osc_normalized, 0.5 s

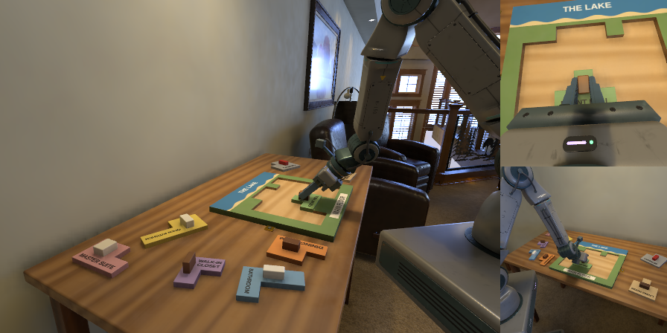R 453 271 40, 42 54 -73, 79 -61 1, 19. Camera -272 588 347, 94 -18 -27, -19 -98 1

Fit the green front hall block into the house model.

[-0.001, 0.000, -0.009, 0.005, 0.005, -0.003, 0.43]
